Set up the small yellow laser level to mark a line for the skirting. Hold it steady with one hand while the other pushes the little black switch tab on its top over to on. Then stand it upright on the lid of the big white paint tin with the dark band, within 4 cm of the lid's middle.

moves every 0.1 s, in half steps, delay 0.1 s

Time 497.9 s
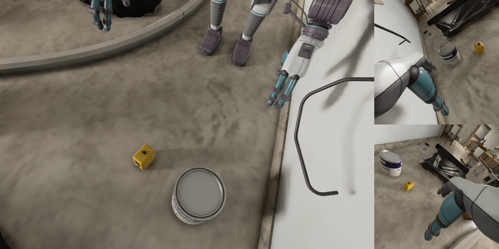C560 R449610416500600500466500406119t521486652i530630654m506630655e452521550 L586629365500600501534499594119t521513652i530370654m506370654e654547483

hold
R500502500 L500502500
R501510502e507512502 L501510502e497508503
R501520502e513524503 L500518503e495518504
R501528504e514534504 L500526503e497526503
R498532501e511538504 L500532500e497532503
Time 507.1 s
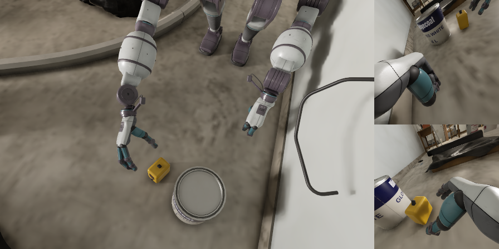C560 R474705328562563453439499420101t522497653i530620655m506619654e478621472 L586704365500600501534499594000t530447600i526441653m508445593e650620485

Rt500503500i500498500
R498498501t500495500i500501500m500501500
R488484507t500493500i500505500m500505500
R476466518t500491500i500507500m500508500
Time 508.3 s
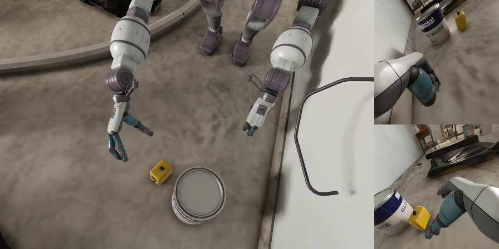C560 R471687329560563451437500422116t521490653i530626655m506626654e474621483 L586704365500600501534499594000t530447600i526441653m508445593e650620485

R560516453500506500500
R555534457
R546548462
R539552465t500501500i500501500m500498500 L500500500
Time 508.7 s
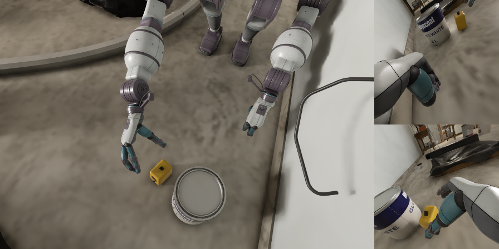C560 R483692320559562449435500424116t521490653i530626655m506626654e484622472 L586704365500600501534499594000t530447600i526441653m508445593e650620485

R532550473t500505500i500497500m500495500
R525540479i500494500m500495500
R519532482t500505500i500493499m500495500
R516528484t500502500i500502499m500499500
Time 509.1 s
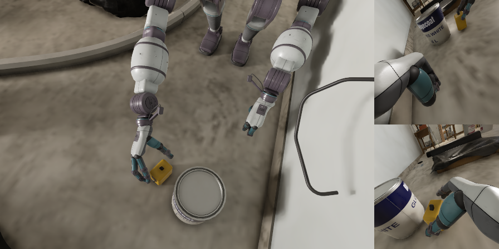C560 R490701314559562449435500424105t522495653i530620656m506621654e483620463 L586704365500600501534499594000t530447600i526441653m508445593e650620485

R509518489t500511501i500500501m500495500
R502508496t500502500i500499500m500498500
Rt500505501
Rt500497499i500505498
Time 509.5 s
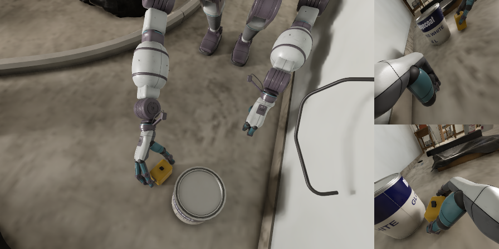C560 R492704312559562449435500424096t522501654i530618656m506618654e481618460 L586704365500600501534499594000t530447600i526441653m508445593e650620485

R500500500t500499499i500503499m500499500 L499498498
Rt500502499i500498499m500495500 L485480492500502500500
Rt500507500i500492500m500492500 L467458483497506500500
Rt500510500i500490500m500489500 L453436474497508500500
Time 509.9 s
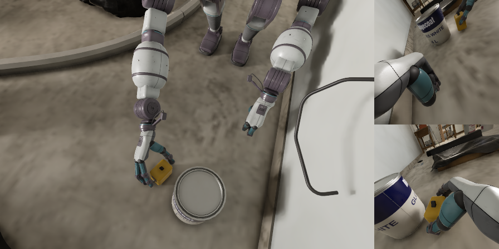C560 R492704312559562449435500424097t522500653i530620655m506616654e481618460 L585703364500600501534499594000t530447600i526441653m508445593e650620484

Rt500511500i500490500m500489500 L442424468497510500500
Rt500511500i500489500m500489500 L436418465496510501500
Rt500499500i500489500m499500500 L435416463496510501500
Rt500504500i500498500m500499499 L436416465497510500500
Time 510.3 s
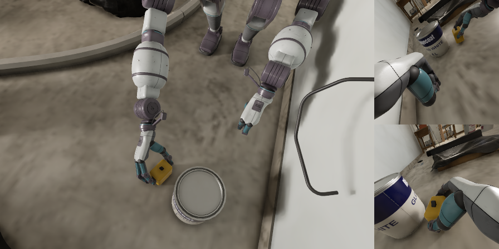C560 R492705312559562449435500424077t522509653i530607654m506606655e481618460 L574688358500600498541502591000t530447600i526441653m508445593e647623478

Rt500516500i500494500m500496499 L435418466497512500500
Rt501527498i500489500m500492499 L432418466496512501500
R500496500t501529497i500485499m500491499 L432418463496512501500e486508423
R500478500500498500500t501528497i500483499m500489499 L432418463497510503500e496504407
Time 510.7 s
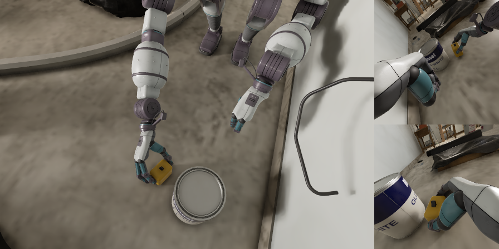C560 R492704312559562449435500424075t522510653i530605655m506606654e481618460 L560670350500600495548505588000t530447600i526441653m508445593e641625466

R498452501499496498500m501488499 L434420464498510501500e487502407
R493426504496486493500 L431420464497510500500
R491404505493474488500 L432420463496512501500
R495396509493468485500 L431422461496512501500
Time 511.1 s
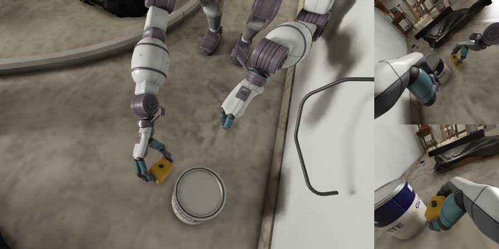C560 R492696313563561451438501422074t521511653i530605655m506606655e481620464 L545653342499600492555507584000t530447600i526441653m508445593e637626447

R507392512493464485500 L430422462497512503500e463490409
R510392512492464484500 L427424462497510503500e476480393
R513394513493464482500 L428426461496510501500e466476400
R522396513493464482500 L427426459496512501500e448476413
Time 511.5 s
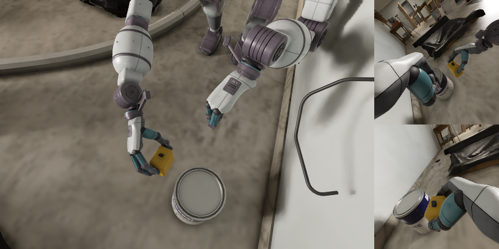C560 R493674316578552465458501409074t521511653i530605655m506606655e466615467 L530637333498599490561509578000t530447600i526441653m508445593e629624428

R527394514493464482500t503528497m500488498 L425430461496512501500e461466400
R534400513493464482500 L423434458497510503500e462460399
R539406512493464482500 L425442454497510503500e460456403
R537422510493470485500 L432468456498508501500e472458419
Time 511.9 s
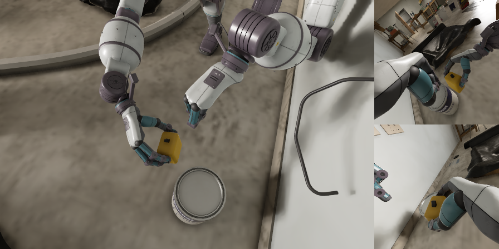C560 R500650320591540487486500401074t521511653i530605655m506606655e460611463 L512620323497599487568512572000t530447600i526441653m508445593e618615402

R533440509495476488500 L449500461498504501500e479470447
R521466503496486493500 L475526476
L495540491
L503530497
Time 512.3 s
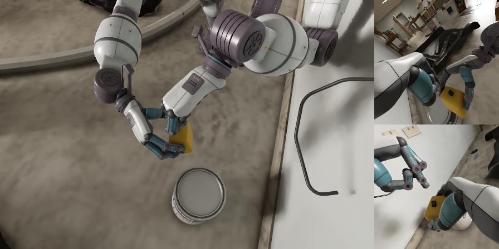C560 R506639322594534499500498400074t521511653i530605655m506606655e460609460 L504620316497599486570512570000t530447600i526441653m508445593e615611396

R500498500500500497500 L503512500
hold
hold
Rt504528497 L502514499
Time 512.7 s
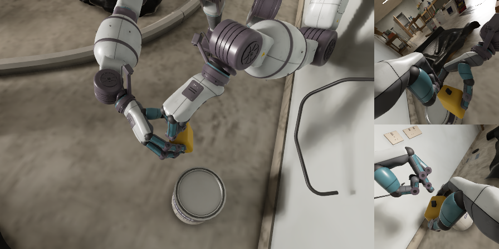C560 R506639322594533499500498400074t521511653i530605655m506606655e460610460 L504624316496599486570513570000t530447600i526441653m508445593e616612397

L504526499
L504530499
L504528502
L503520510
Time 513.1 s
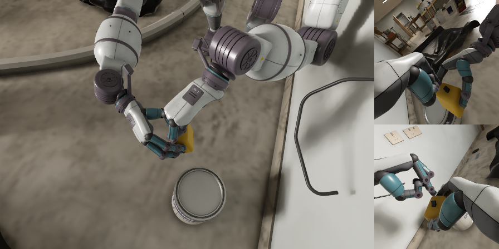C560 R506639322595533499500498400074t522511653i530605655m506605655e460610460 L505628316496599486570513571000t530447600i526441653m508445593e617613399

L504512520
L503506529
L502504527
L501502520i500499500
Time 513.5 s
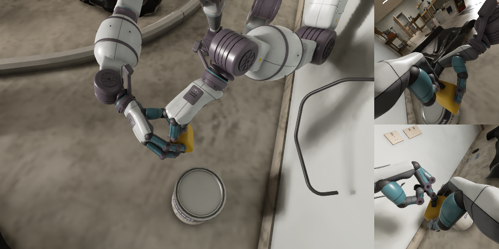C560 R506639322594533499500498400074t522510653i530604655m506605654e460610460 L505631319496599486570513571000t530447600i526440654m508445593e619615402

hold
L500502503
Li499500500
L498498501i499499501
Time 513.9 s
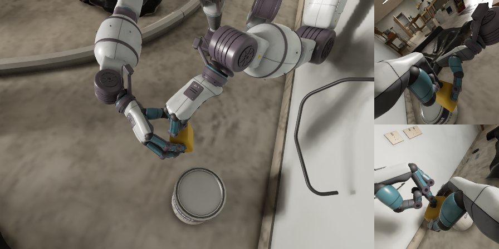C560 R506639322595533499500497400074t521510653i530604655m506604654e460610460 L505631322496599486570513571000t530447600i526440654m508445593e619616403

L498478504
R502498496501500502500 L498452507502498499500i500501500
R510496478501496507500 L506426513500494497500
R522494458499492511500 L514412520500494497500i500502500
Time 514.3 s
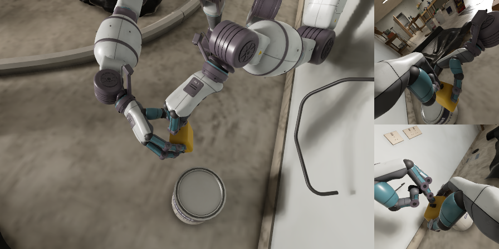C560 R506639322594533499500498400074t522510653i530604655m506604654e460610460 L505627322496599486569513571000t530446600i526439654m508445593e618615402

R534494435500488516500 L522408523500494497500i500501500e494486477
R540502420502486522500 L526412525502494496500e494486474
R543508412501486526500 L525430521502494496500e492488478
R543518414501486526500 L517448514
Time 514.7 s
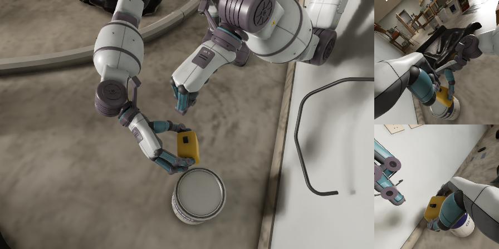C560 R514640307589545508510499400074t522510653i530604655m506604654e464601437 L510606328499599486566511574000t530446600i526440654m508445593e616612397

R541526419499486524500 L509472508
R538530424499488524500
R529532442500490518500
R522530458499494514500
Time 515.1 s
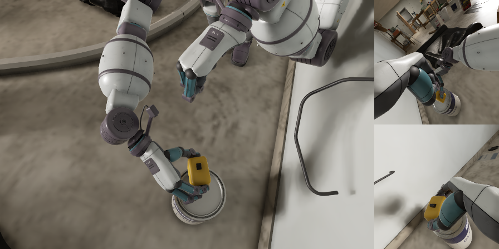C560 R521646293581557516519501402074t522510653i530604655m506604654e473592419 L512601329500599486565510575000t530446600i526440654m508445593e616612396

R514528473499498508500
R509524482
R502516490
hold
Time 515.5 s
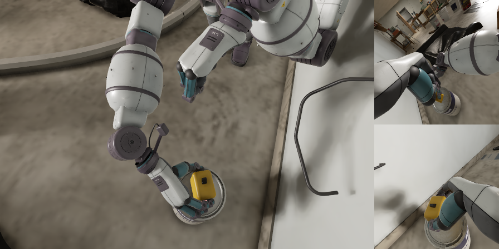C560 R525652286577561518522502402074t522510653i530604655m506604654e483584407 L512601329500599487565510575000t530446600i526440654m508445593e616612396

hold
hold
hold
R500502500t501529497i499485499m500490499
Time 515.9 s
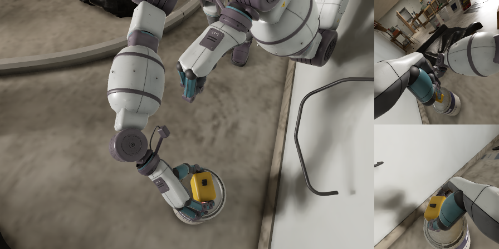C560 R525653286577562518522501402074t522510653i530604655m506604654e483584406 L512601329500599487565510575000t530446600i526440654m508445593e616612396

R500506500
R500510500
R500510500
R500510500
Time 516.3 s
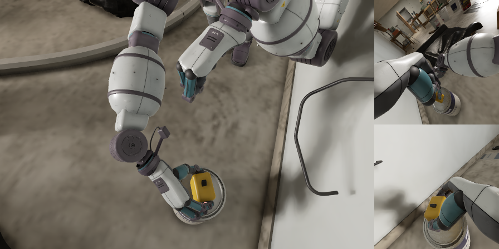C560 R525655286577562518522501402074t521510653i529604655m505605655e484583405 L512601329500599487565510575000t530446600i526440654m508445593e615612396

R500510500
R500510500
R500510500
R500498500
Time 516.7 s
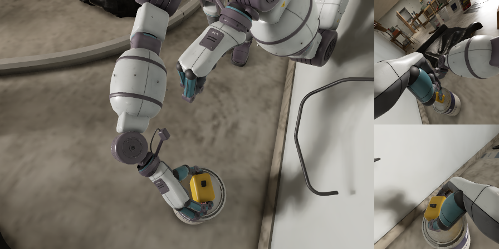C560 R525657286577561518522501402074t521510653i529604655m505605655e487581403 L512601329500599487565510575000t530446600i526440654m508445593e615612396

hold
hold
R499498498
hold
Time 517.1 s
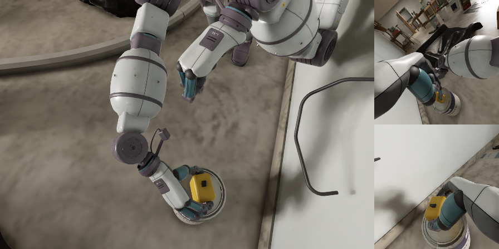C560 R525657286577562518522501402074t521510653i529604655m505605655e486582404 L512601329500599487565510575000t530446600i526440654m508445593e615612396

hold
Rt502527497i500485499m501490499
R500500500t501513500i500493500m500495500
Rt500499500i500501500m499500500
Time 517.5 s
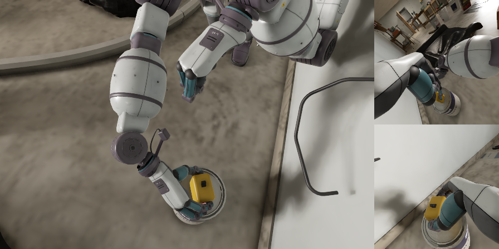C560 R525657286577562518522501402074t521510653i529604655m505605655e486582404 L512601329500599487565510575000t530446600i526440654m508445593e615612396

Rm500501500
Ri500501500
Rt501500500i500501500m500501500
Ri500502500m500502500
